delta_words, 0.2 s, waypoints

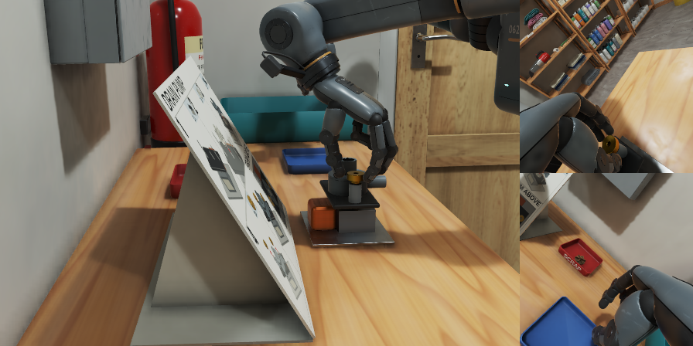R 111 170 1292, 1 100 0, -98 1 -19, 14, tips 17 26 124, 25 67 125, 6 44 75, -13 40 66. L 133 230 845, 0 100 2, -92 -1 38, 28, tips 17 -24 123, 25 -68 125, 6 -69 124, -13 -42 58. Camera 341, 0 27 96, 100 2 0

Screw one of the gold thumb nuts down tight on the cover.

R right 0 tipaway 0 open 1t500500500i500500500m500500498r500500499 L right 0 tipaway 0 open 8t500503500i500496500m500496500r500502507
